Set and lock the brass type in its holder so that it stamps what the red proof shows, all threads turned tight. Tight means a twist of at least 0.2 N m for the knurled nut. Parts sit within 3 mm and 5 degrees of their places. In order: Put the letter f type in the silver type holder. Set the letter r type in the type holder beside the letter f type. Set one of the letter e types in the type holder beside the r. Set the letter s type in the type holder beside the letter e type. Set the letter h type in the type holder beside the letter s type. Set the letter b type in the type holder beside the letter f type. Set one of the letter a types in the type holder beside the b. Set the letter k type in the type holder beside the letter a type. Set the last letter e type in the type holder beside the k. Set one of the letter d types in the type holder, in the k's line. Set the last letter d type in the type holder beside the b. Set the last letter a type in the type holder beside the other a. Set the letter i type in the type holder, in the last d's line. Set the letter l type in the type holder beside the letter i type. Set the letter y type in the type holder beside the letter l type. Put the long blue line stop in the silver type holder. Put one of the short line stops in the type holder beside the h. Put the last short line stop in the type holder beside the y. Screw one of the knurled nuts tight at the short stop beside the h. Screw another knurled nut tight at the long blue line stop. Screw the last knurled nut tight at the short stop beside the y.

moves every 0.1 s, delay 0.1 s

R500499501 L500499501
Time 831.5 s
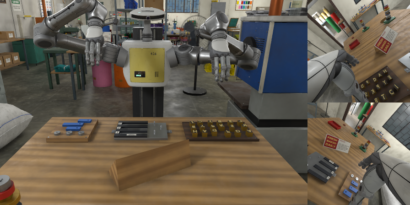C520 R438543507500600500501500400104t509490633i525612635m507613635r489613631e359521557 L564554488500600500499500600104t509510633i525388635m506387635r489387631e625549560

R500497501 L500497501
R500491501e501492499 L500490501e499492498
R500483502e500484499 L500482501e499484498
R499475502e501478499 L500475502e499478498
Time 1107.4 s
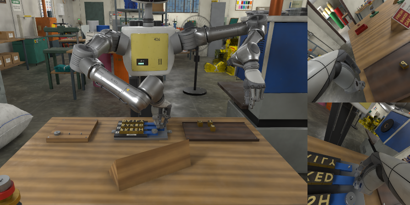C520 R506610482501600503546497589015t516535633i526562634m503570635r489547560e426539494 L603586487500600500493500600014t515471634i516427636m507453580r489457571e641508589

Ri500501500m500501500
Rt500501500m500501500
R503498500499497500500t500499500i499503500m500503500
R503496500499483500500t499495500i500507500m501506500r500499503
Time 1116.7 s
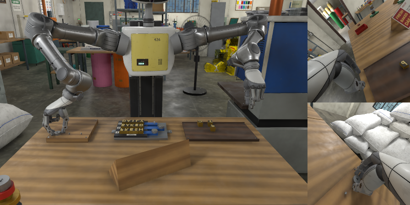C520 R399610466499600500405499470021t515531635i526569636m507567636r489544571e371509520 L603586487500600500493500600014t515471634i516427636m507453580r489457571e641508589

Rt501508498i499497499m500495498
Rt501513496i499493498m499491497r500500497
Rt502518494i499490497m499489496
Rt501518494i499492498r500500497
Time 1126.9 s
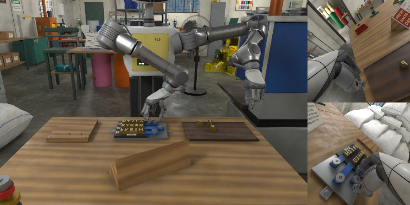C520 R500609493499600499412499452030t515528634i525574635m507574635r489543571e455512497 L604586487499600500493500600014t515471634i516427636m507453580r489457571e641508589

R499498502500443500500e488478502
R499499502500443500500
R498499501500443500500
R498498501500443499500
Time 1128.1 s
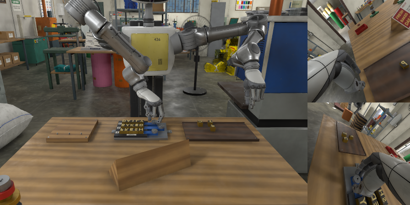C520 R500608494501600499580499440030t515528634i525574635m507574635r489543571e426490501 L604586487499600500493500600014t515471634i516427636m507453580r489457571e641508589

hold
R499500501t500503500i500498500m500497500
R499501501t501504500i500496500m500496500
Rm500495500
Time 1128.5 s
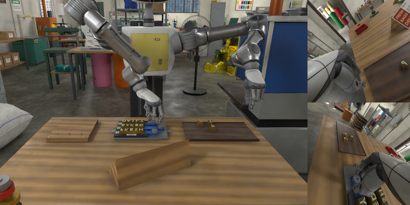C520 R499609494501600499580498439025t515530634i525572635m507572635r489543571e425490501 L604586487500600500493500600014t515471634i516427636m507453580r489457571e641508589

Rt501503500i500496500m500495500
R499500501t500503500i500501500m500501500
Rt500503500
R499500501500506500500t500502499i500498500m500497499
R499500501500518500500t501509497i499494499m500492498r500501497
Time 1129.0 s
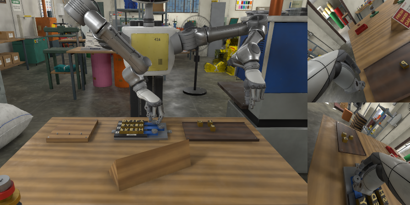C520 R500609494501600499579498439022t516533634i526572635m507571635r489543571e425491501 L604586487500600500493500600014t515471634i516427636m507453580r489457571e641508589

R500500501500534500500t501515495i499491498m500490497r500500497
R501499501500548500500t501516495i499491498m500491497r500500497e524522491
R500499501500557500500t501516495r500500497
R500499501499560500500t501517495r500500497e545523493
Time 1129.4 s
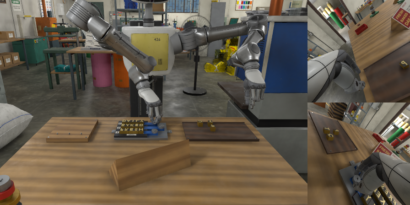C520 R500609494501600499535499406018t516534633i526568635m507568635r489544568e433499498 L604586487500600500493500600014t515471634i516427636m507453580r489457571e641509589

R500499500499560501500t501517495r500500497
R500500500500560501500t501517495r500501497
R500500500500561501500t501517495r500501497
R500499500500560501500t501517495r500501497
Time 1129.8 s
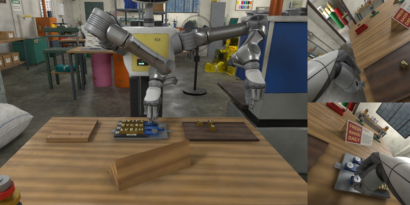C520 R500609494499600499441499419018t516534634i526568635m507568635r489545563e448510496 L604586487500600500493500600014t515471634i516427636m507453580r489457571e641508589

R499499499500560500500t501517495
R499500499500560500500t501517495r500501498e512525499
R498499499500560501500t501517495e509517500
R498499499500560501500t501517495r500501499
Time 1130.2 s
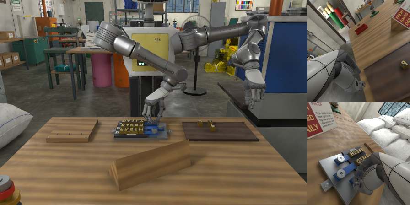C520 R500609493499600500402499483018t516534634i526568635m507568635r489545561e454519496 L604586487500600500493500600014t515471634i516427636m507453580r489457571e641508589

R498499499499561500500t502517494e490522497
R497499499499561499500t502517495
R497500500500560499500t502517495
R497499500500560499500t502517495
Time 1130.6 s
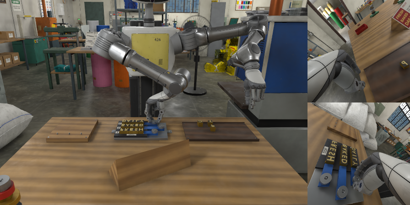C520 R500609493499600501431499573018t516534634i526568635m507568635r489546560e446528494 L604586487500600500493500600014t515471634i516427636m507453580r489457571e641508589

R497499500500560500500t502517494
R497499500500561499500t502517494
R496499501500561499500t502517494
R496499501500561499500t502517495
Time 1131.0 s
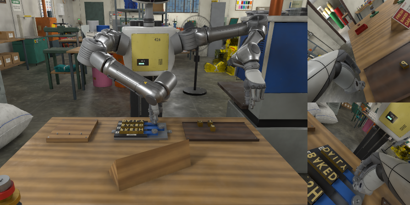C520 R500609493499600501512499599018t516534634i526568635m507568635r489546560e425534494 L604586487499600500493500600014t515471634i516427636m507453580r489457571e641508589

R497499501500560499500t502517495
R497499501500561499500t502517495
R497499502500561498500t502517495
R497499502500561498500t502517495
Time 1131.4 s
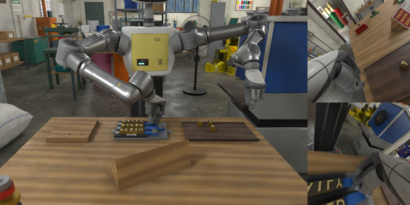C520 R500609493499600501578500562018t516534634i526568635m507568635r489546560e403531499 L604586487499600500493500600014t515471634i516427636m507453580r489457571e641508589

R498498502500547498500t502516495
R498498502500523498500t501516495m499491497
Rt501516495i498492497
Rt501516495
